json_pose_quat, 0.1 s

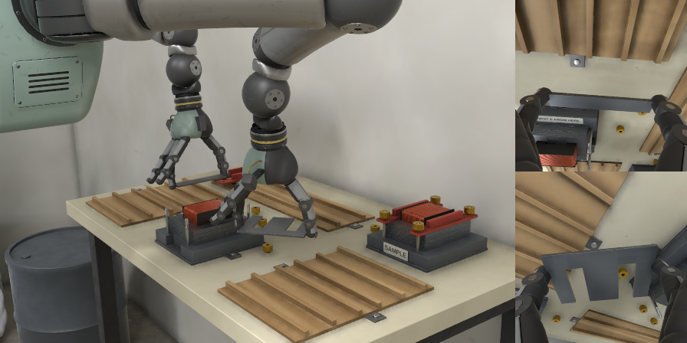R 388 -193 78, 10 9 -99, -59 80 2, 113, tips 0 -67 146, 23 100 131, 0 64 148, -23 102 129. L 435 162 77, 0 -17 -99, 100 1 -1, 113, tips 0 67 146, 23 -102 130, 0 -64 147, -23 -102 130. Base. Camera -221 -1081 470, 53 81 -27, 83 -55 -3
{"right": {"position": [0.388, -0.193, 0.078], "rotation": [0.062, -0.311, 0.948, 0.029], "gripper": 0.113, "thumb": [0.000, -0.067, 0.146], "index": [0.023, 0.100, 0.131], "middle": [0.000, 0.064, 0.148], "ring": [-0.023, 0.102, 0.129]}, "left": {"position": [0.435, 0.162, 0.077], "rotation": [0.058, 0.701, 0.708, -0.062], "gripper": 0.113, "thumb": [0.000, 0.067, 0.146], "index": [0.023, -0.102, 0.130], "middle": [0.000, -0.064, 0.147], "ring": [-0.023, -0.102, 0.130]}, "base": [0.000, 0.000, 0.000]}

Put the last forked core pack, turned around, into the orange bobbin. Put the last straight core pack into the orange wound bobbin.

{"right": {"position": [0.377, -0.168, 0.078], "rotation": [0.065, -0.479, 0.875, 0.041], "gripper": 0.098, "thumb": [0.000, -0.026, 0.147], "index": [0.023, 0.104, 0.127], "middle": [0.000, 0.004, 0.141]}, "left": {"position": [0.398, 0.146, 0.078], "rotation": [0.057, 0.701, 0.708, -0.064], "gripper": 0.098, "thumb": [0.000, 0.025, 0.145], "middle": [0.000, -0.003, 0.140], "ring": [-0.023, -0.103, 0.129]}}
